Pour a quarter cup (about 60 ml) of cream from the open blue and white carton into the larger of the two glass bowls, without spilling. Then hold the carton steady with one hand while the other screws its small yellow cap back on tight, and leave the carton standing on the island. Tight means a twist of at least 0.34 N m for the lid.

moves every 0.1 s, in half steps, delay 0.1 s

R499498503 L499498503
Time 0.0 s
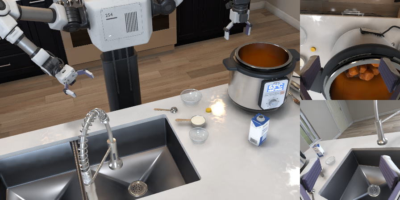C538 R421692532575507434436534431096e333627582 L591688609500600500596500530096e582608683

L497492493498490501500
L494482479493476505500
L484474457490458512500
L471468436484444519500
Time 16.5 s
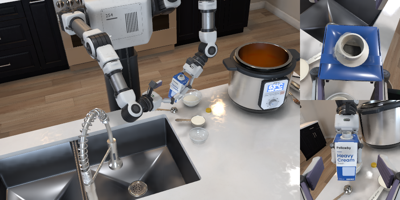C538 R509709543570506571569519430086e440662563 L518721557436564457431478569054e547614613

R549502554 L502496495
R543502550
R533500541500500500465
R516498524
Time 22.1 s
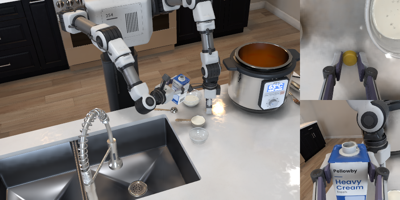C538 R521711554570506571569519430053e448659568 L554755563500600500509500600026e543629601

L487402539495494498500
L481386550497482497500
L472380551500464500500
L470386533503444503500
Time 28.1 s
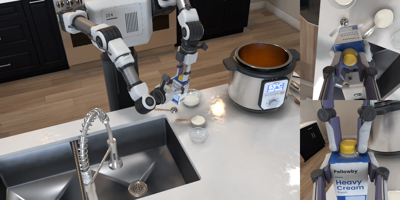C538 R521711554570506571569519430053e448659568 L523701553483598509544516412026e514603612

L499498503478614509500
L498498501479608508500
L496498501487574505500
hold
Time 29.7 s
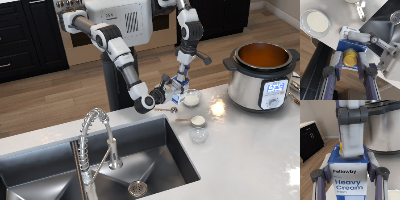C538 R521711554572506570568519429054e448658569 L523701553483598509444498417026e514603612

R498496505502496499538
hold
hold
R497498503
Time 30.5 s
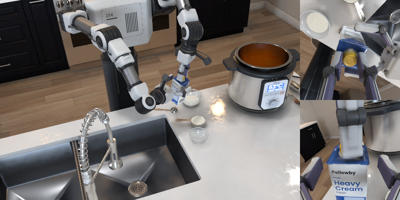C538 R521711554571506571569519430092e447659568 L523701553483598508443497418026e513603612

R455494461 L508498499499498498500
R444494449 L529504491499498496500
R447494450 L554510484498496494500
R457496461 L574518480497494493500
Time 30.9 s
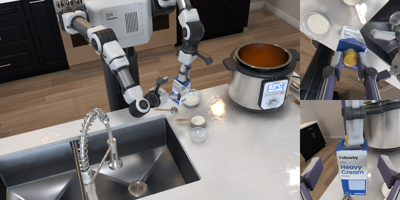C538 R512710545571505571569519430092e440662563 L526702552485599507443497418026e518605611

R474496478 L591520476496492491500
R486496492 L601522474496492489500
L605522473495492487500
L608524474492492486500
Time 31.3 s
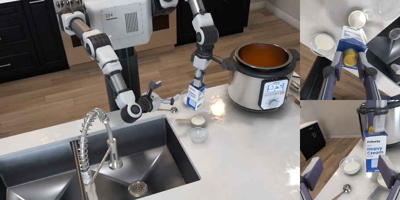C538 R507710540571506571569519430092e438663562 L542706547489599505447499415026e529609609

L603528473492492486500
R497496503 L596536476495492487500
L568546483496492491500
L536558493
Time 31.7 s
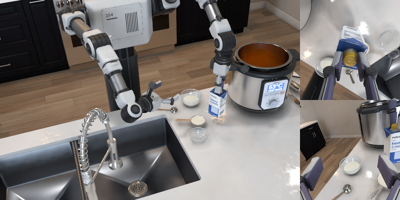C538 R508710541571506571569519430092e438663562 L565713540498600501452500412026e543622605

L508556499
L497542503
L495522504499500498500
L497508503
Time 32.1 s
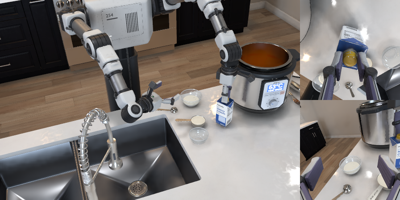C538 R508710540571506571569519430092e438663562 L568723539499600500453500411026e544626603

hold
hold
hold
L496498501500500500527
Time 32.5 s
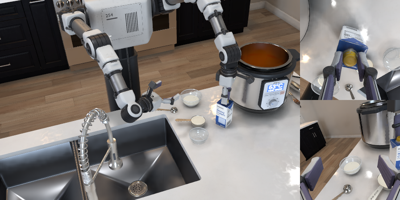C538 R508709541571506571569519430092e438663562 L568725540500600500454500411026e545627603

hold
hold
hold
hold
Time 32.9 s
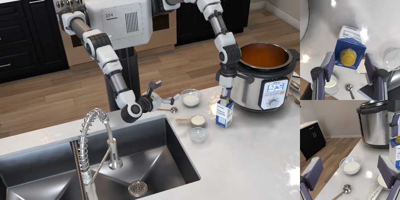C538 R508710541571506571569519430092e438663562 L568725539500600500454500411053e544627603

hold
L497488503
L497470503
L494448500500500500506
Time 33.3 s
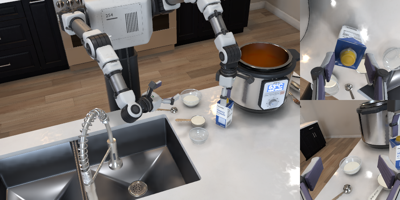C538 R508710541571506571569519430092e438663562 L568724540500600500454500411053e544627603

L487430499
L477426496500500500514
L467430493
L465444492500500500507
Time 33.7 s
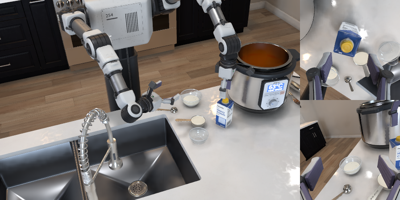C538 R508709541571506571569519430092e438663562 L565711539500600500453499411071e541619606

L472458494
L481474496
L492488501
hold
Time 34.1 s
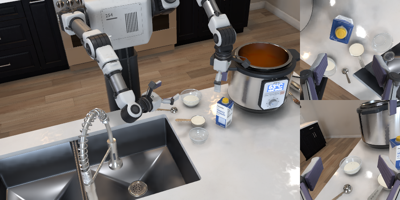C538 R507709541571505571569519430092e438664562 L561704537500600500453500411077e538616607

hold
hold
hold
hold
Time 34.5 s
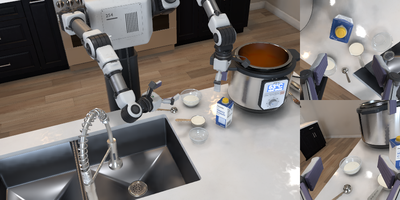C538 R508710541571506571569519430092e438663562 L561703537500600500453499411077e538616607

hold
hold
hold
hold
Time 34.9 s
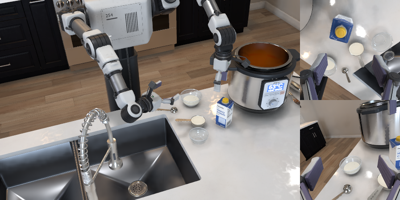C538 R507709541571506571569519430092e438663562 L561704537499600500453499411077e538616607

hold
hold
hold
hold
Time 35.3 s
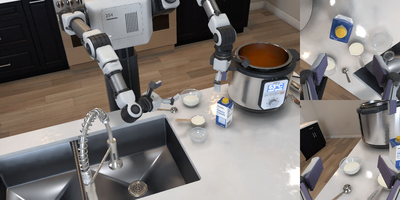C538 R507709541571506571569519430092e438663562 L561704537499600500453499411077e538616607

hold
hold
hold
hold
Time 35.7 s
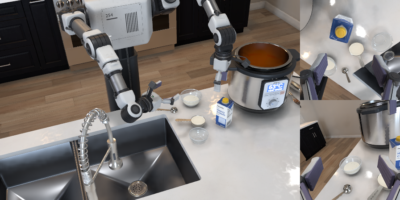C538 R508709541571506571569519430092e438663562 L561704537499600500453499411077e538616607

done
